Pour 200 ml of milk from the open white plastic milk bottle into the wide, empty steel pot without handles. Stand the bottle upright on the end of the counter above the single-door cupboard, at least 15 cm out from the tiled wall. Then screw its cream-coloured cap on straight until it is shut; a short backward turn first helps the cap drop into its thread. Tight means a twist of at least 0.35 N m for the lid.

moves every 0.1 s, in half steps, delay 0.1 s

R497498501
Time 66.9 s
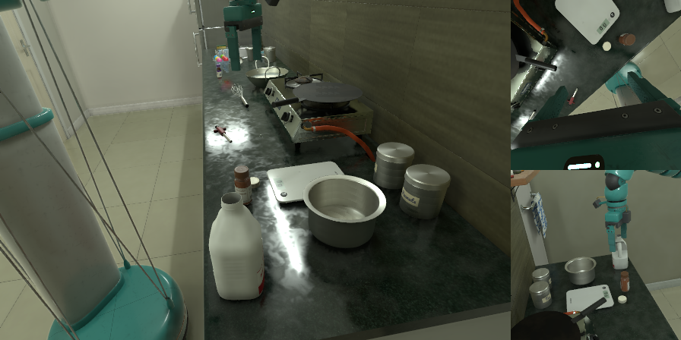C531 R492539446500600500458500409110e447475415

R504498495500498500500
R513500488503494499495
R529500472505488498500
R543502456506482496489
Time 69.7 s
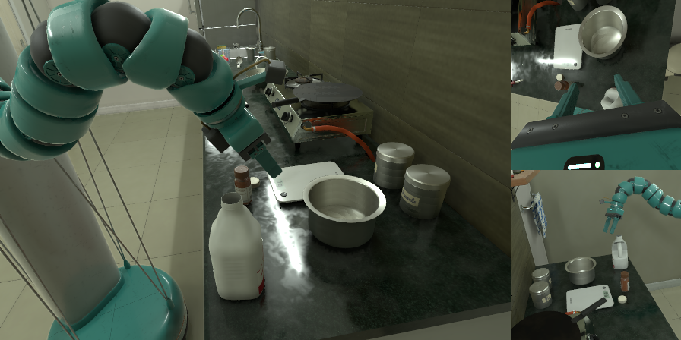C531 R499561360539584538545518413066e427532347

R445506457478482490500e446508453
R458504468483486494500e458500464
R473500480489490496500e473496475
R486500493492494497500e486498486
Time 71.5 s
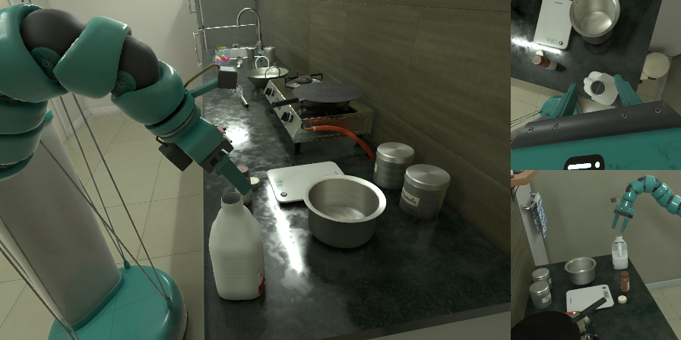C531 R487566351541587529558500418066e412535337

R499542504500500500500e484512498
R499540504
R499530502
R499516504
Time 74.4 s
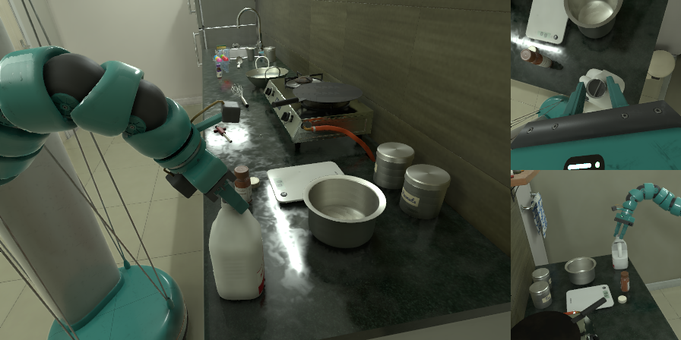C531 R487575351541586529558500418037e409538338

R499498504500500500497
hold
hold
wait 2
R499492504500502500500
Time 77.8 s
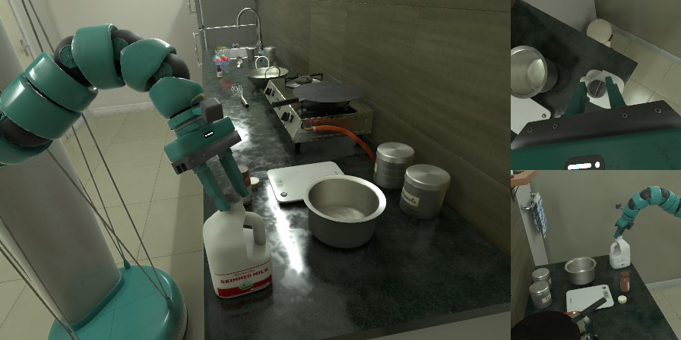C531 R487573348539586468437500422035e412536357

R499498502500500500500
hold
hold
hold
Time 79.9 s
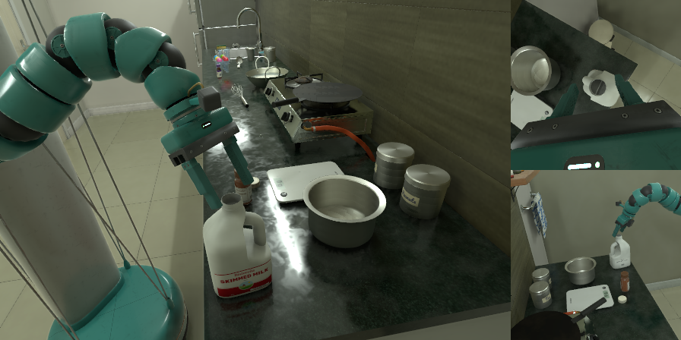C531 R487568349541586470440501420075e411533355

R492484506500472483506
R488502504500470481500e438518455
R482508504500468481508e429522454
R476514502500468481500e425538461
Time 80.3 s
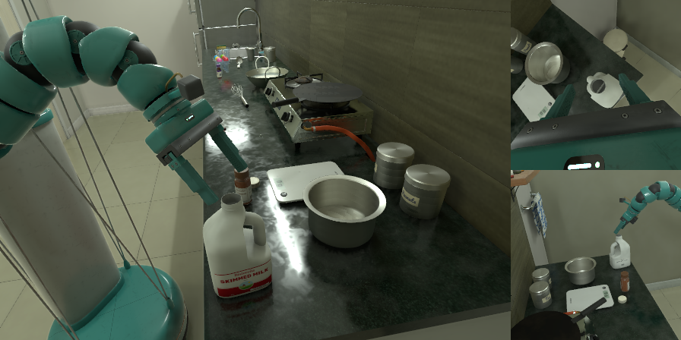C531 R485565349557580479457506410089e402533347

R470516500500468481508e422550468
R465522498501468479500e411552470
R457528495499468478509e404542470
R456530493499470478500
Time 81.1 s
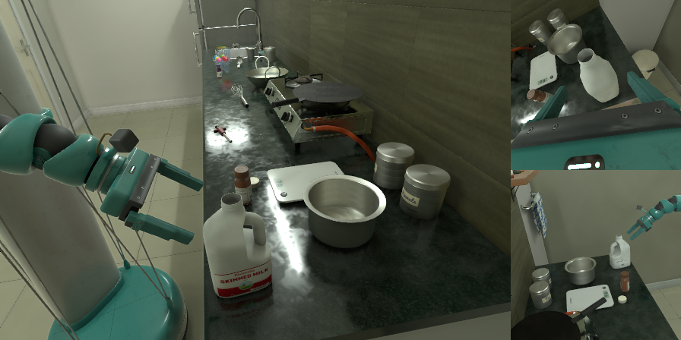C531 R470576347580559509504510401110e367550336

R478550496494476475500
R486556493494482475500
R488556498493486476500
R492546499494490481500
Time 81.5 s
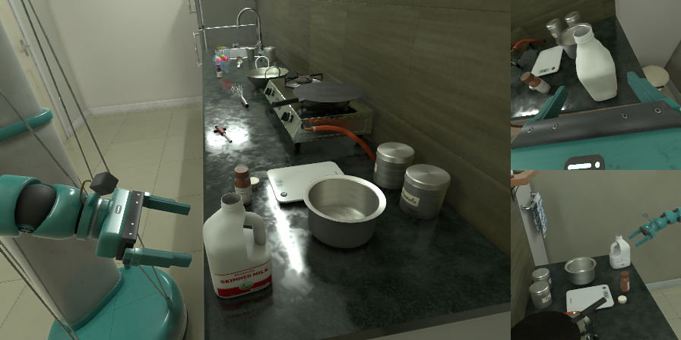C531 R466588345587544520520505402110e355561338

R495530502496494488500
R499516504
R499502504497498497500
hold
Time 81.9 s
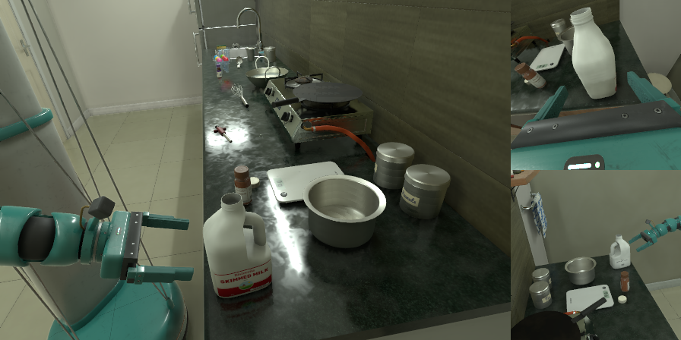C531 R465594345590538523524501403110e353571344

R499498502500500500500
hold
hold
R509502503
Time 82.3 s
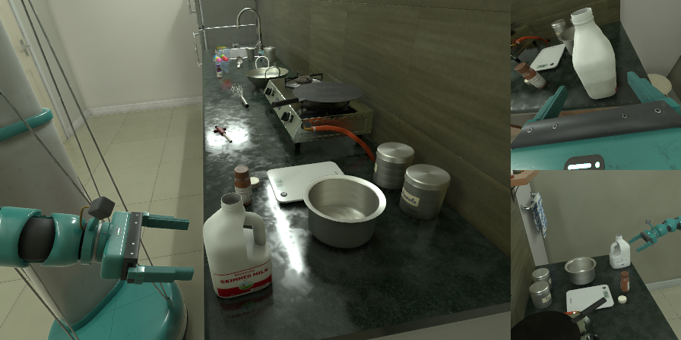C531 R465594345590537523525501403110e354571344

R520508505
R535518508498498499500
R547526512
R550524514499498502500
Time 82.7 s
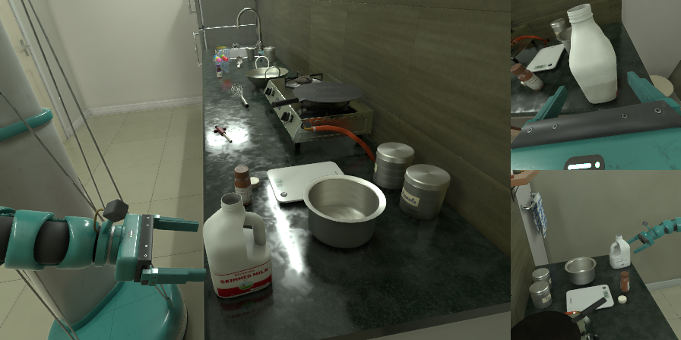C531 R472597346590537524526500403110e361574345

R548516515
R544512513
R538508513
R530504511
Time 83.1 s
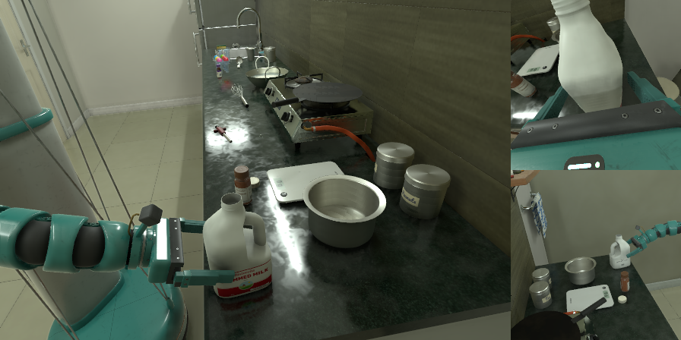C531 R482601348589538525527500404110e371575347

R524502511
R513502507
hold
hold
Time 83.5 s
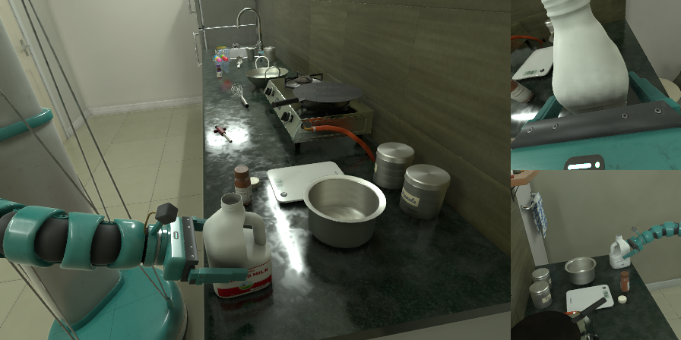C531 R485601349589538524526500404110e374575348

hold
hold
R499498502500498500496
hold
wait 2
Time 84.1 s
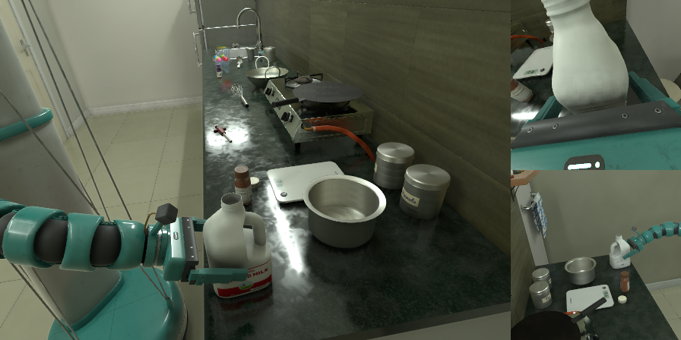C531 R485601349589538525527500404108e374575348

R499498502500500500496
hold
R499498504498502499496
hold
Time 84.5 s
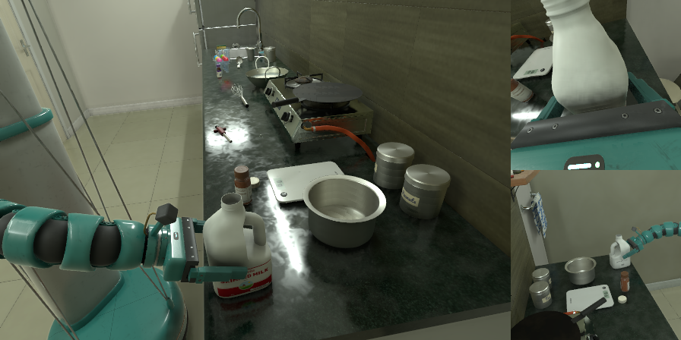C531 R485601349589538525527500404102e375575348

R499498504500500500496
hold
R499498502500500500496
hold
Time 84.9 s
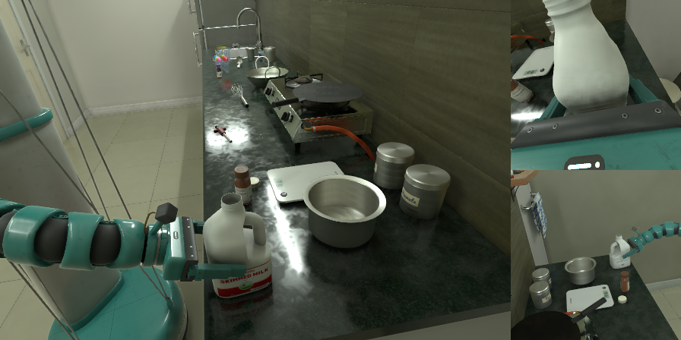C531 R485601350589538525527500404094e374575348

R499498502500500500496
hold
hold
hold
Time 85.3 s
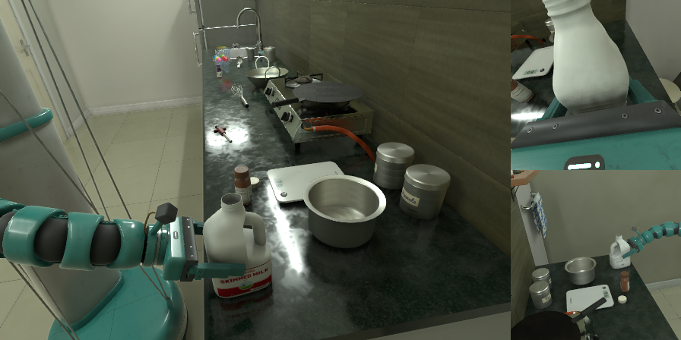C531 R485601349589538525527500404089e374575348

hold
hold
R499490502
R499480502
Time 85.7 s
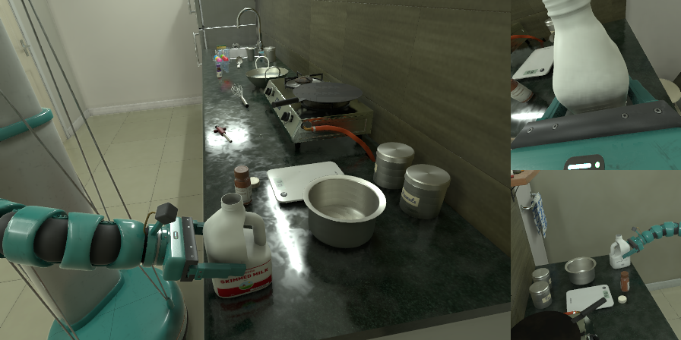C531 R485601349589538525527500404089e374575348

R501464503e498480482
R501454504
R499456504
R499466504
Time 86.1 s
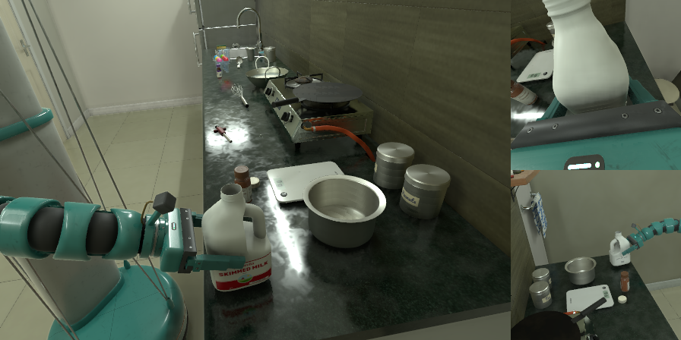C531 R485595349589539525527500404089e374572345

R499480504
hold
hold
hold
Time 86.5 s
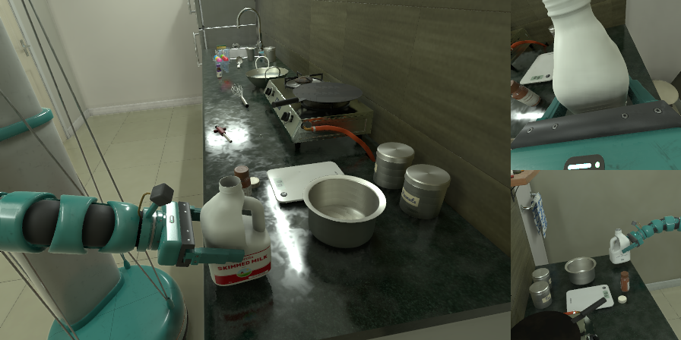C531 R485593349589539525527500404089e373570344

hold
R506492502497502497500
R515492501493504495500
R526494499488506498500
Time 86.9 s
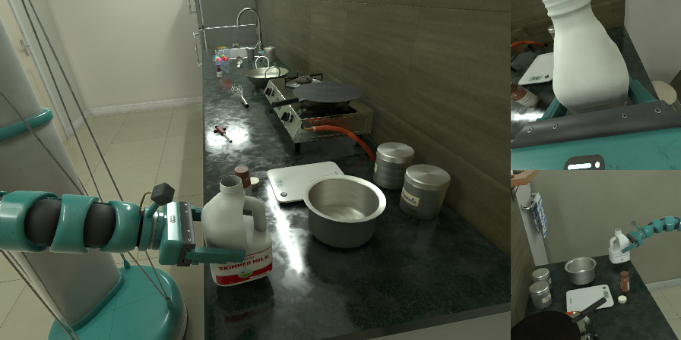C531 R486592349589538523526498403089e374570344

R536494496485510499500
R551490495480514497500
R560488494473518497500
R563484495471518498500
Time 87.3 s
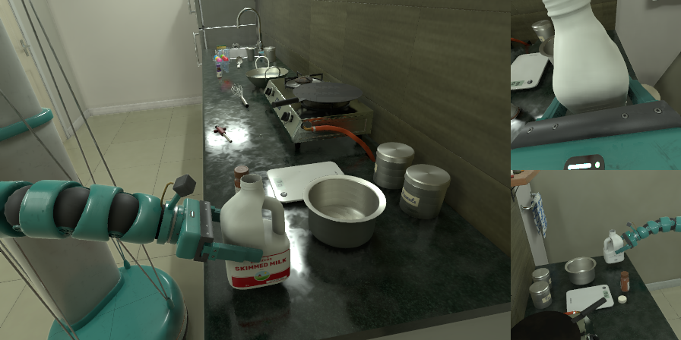C531 R496593348591540511518486403089e380568346

R564484493471518498500
R565486491472520496500
R566486494470520496500
R566484494469520498500
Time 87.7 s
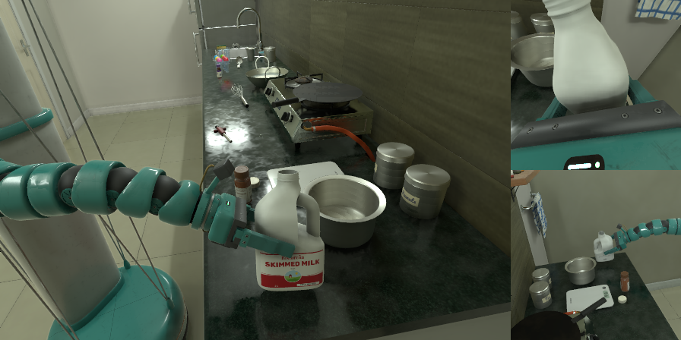C531 R510591345591539489504465406089e394566354

R562486492471520498500
R564480493470520496500
R560486492469518498500
R554480498468516499500e574472560
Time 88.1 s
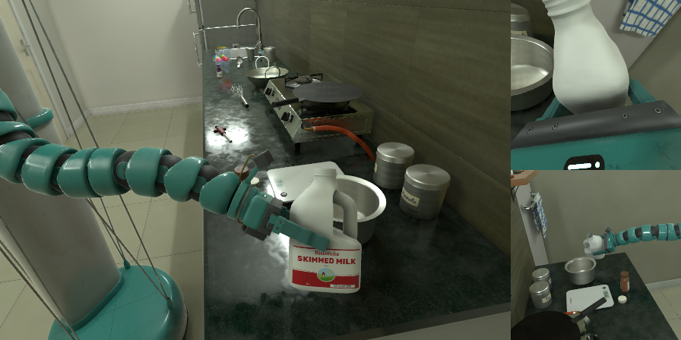C531 R525589343589533468490446416089e410566368

R540482499470514502500e564466554
R525478509467508503500
R509476510464502504500
R499482508464500506500
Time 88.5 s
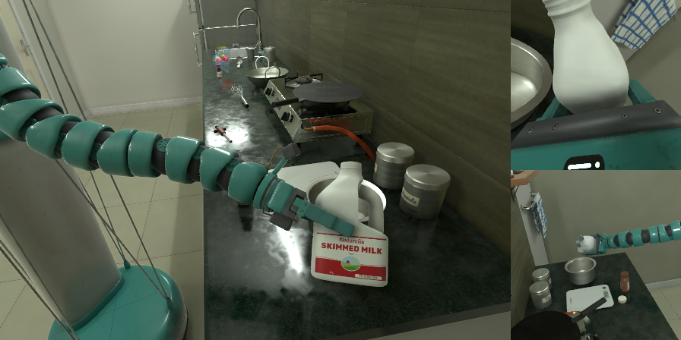C531 R533587343585527454486429431089e423561380

R498486506464500506500
R498488506464500504500
R499488504466500505500
R498490506471500505500
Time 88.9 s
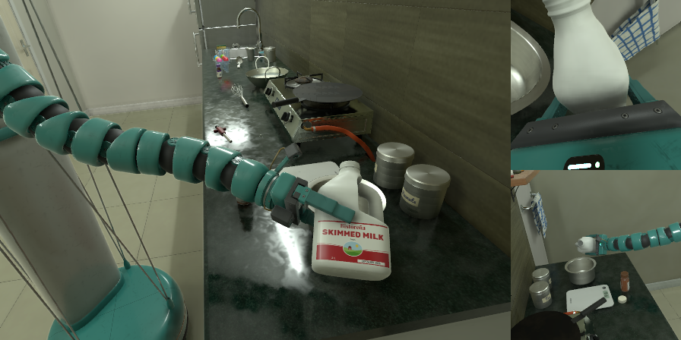C531 R533586344584519449490413451089e425562384

R499488504475500504500
R497488503480500502500
R497490503485500501500
hold
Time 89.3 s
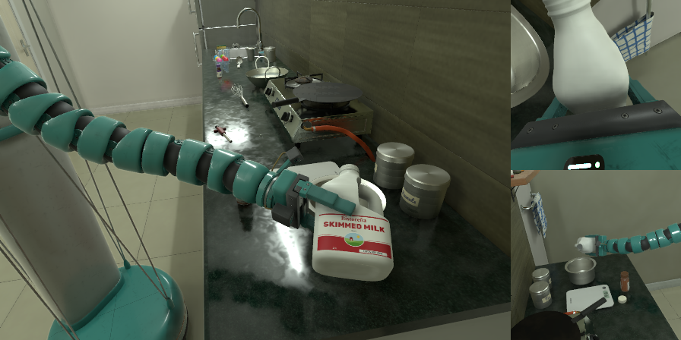C531 R533585344583514446493406466089e426562387

R496492501496500499500
hold
hold
R497492503
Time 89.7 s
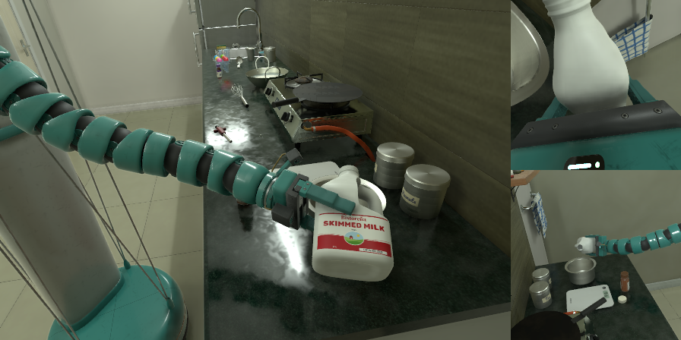C531 R533585344583513446494406468089e426562387

hold
hold
hold
hold
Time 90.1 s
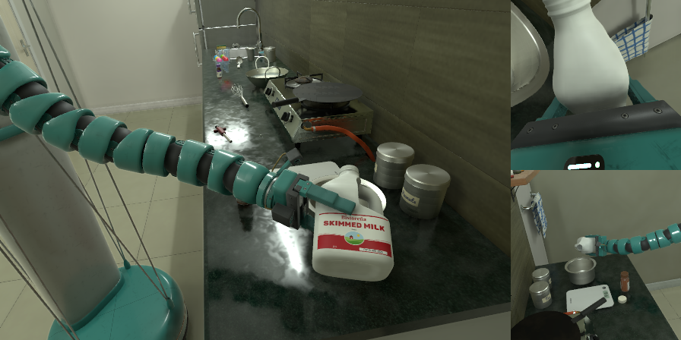C531 R534585344583513446493406468089e426562387

hold
hold
hold
hold
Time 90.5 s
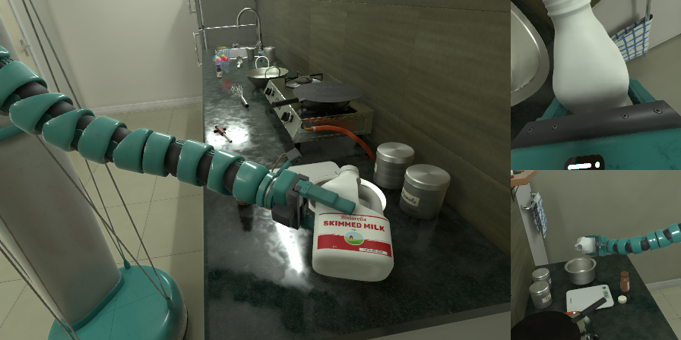C531 R533585344583513446493406468089e426562387

hold
hold
hold
R496490501490500499500
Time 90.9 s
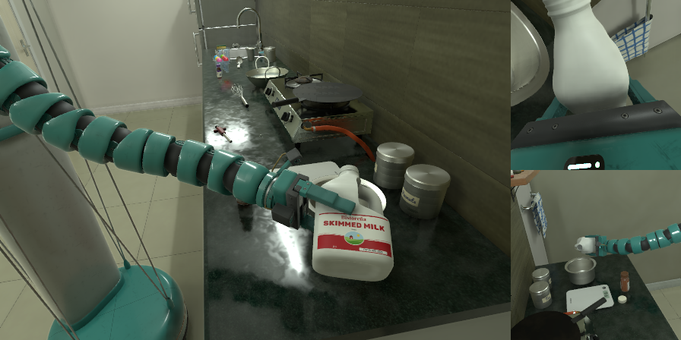C531 R533585344583513446493406468089e426562387

R496490499483500500500
R496490499482500502500
R496488501482500504500
R495488502482500504500
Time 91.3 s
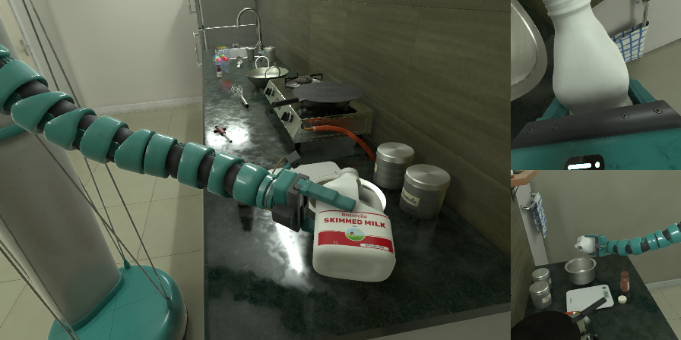C531 R534584343583509445495403477089e427562388

R495488502480500502500
R495488502480500502500
R499488504482500502500
hold
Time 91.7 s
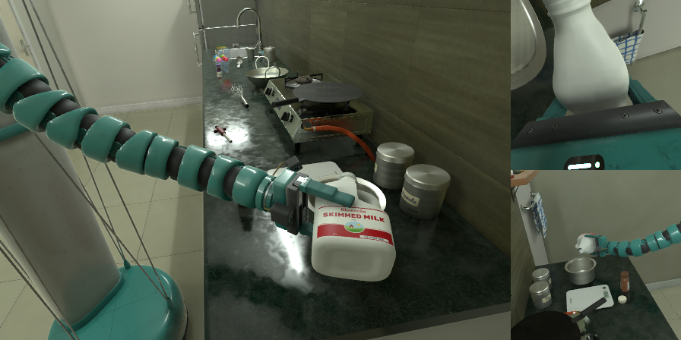C531 R533583343583504444498400490089e427563388

R499490504
hold
hold
hold
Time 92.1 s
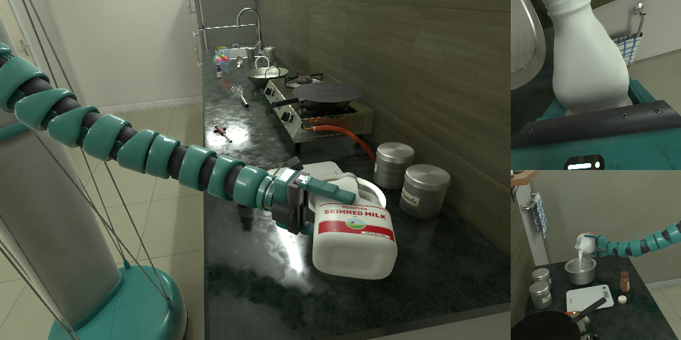C531 R533583343583503444499400493089e428562389

hold
R495492502
R494490504
R494490504
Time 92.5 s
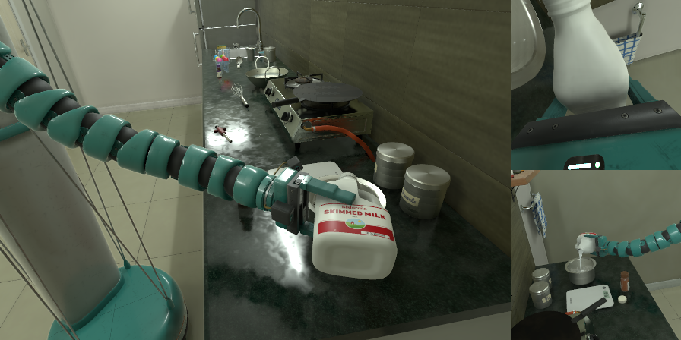C531 R533583343583503444499400493089e428562389

hold
hold
hold
hold
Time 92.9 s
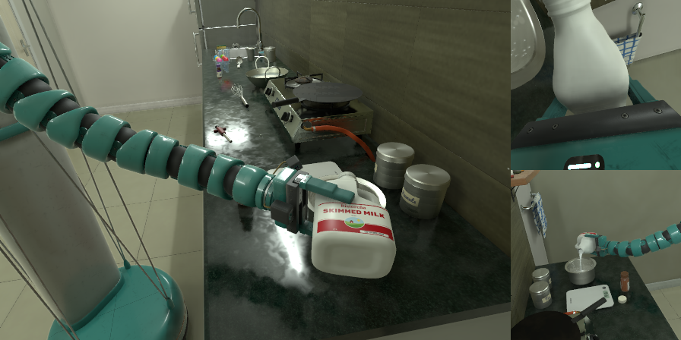C531 R533582344583503444499400493089e427563389

hold
hold
hold
hold
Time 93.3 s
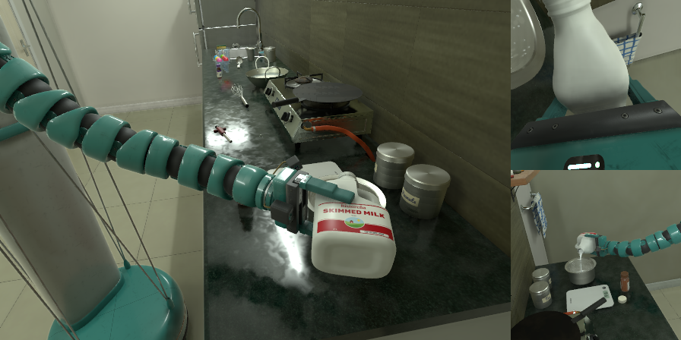C531 R533582344583503444499400493089e427563389

hold
hold
hold
hold
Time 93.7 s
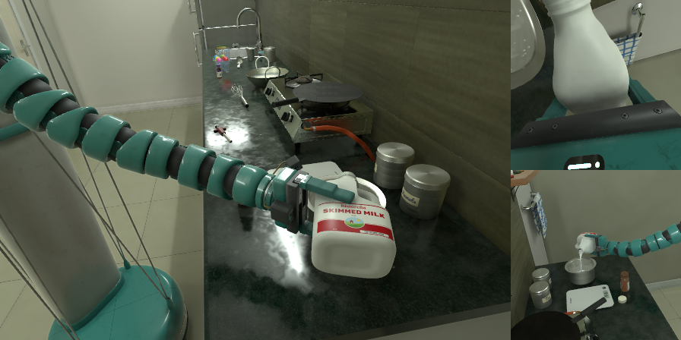C531 R533582344583503444499400493089e427563389

hold
hold
hold
hold
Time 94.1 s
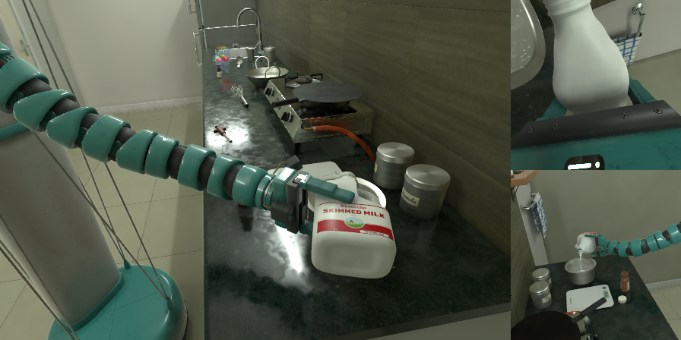C531 R533582344583503444499400493089e427563389

hold
hold
hold
hold
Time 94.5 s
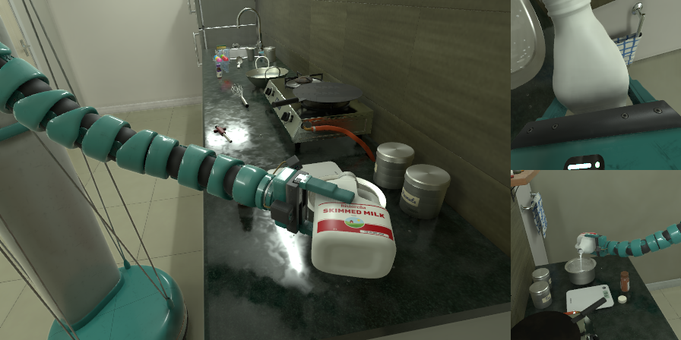C531 R533582344583503444499400493089e427563389

hold
hold
R497490503494500500500
R497490503489500500500
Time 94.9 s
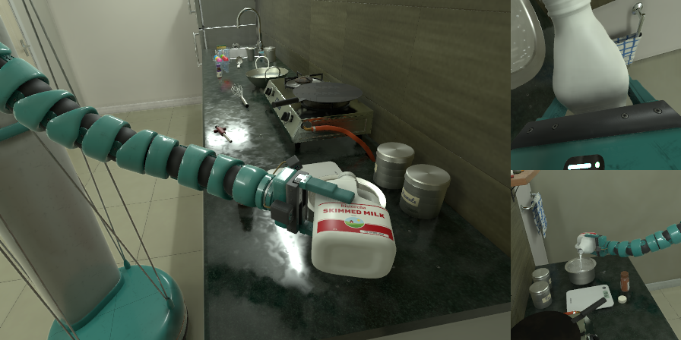C531 R533582344583503444499400493089e427563389

R497490503
hold
hold
hold
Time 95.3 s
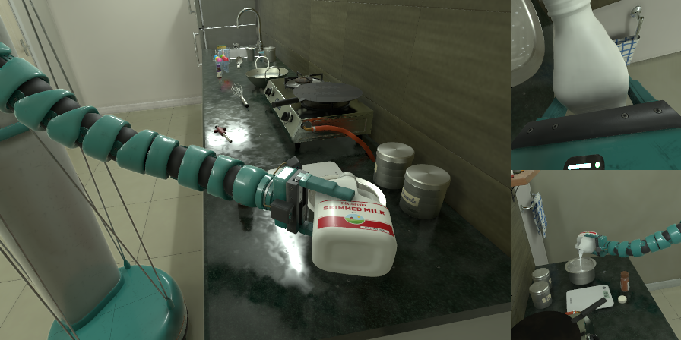C531 R533582344583502444500400497089e427563389

hold
hold
hold
hold
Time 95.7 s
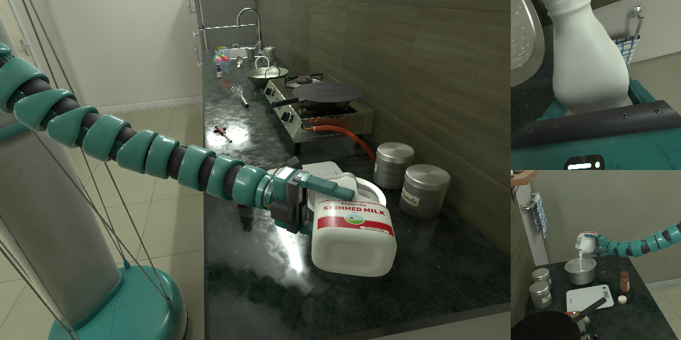C531 R533582344583502444500400497089e427563389

hold
hold
hold
hold
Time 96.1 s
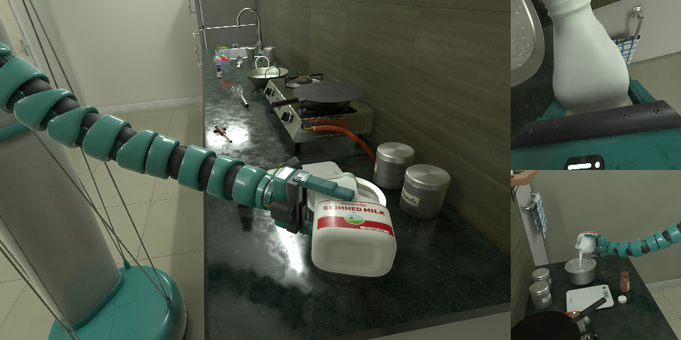C531 R533582344583502444500400497089e427563389

hold
hold
hold
hold
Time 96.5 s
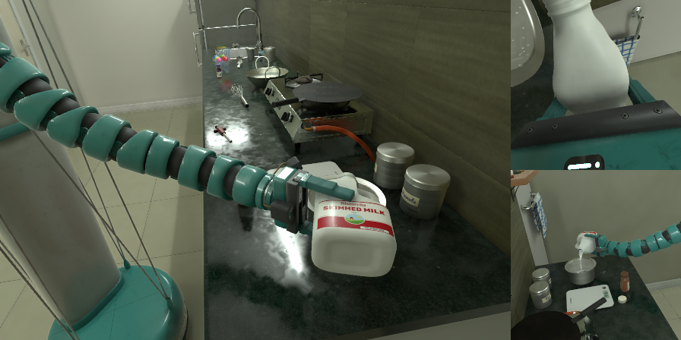C531 R533582344583501444500400497089e427563389

hold
hold
hold
hold
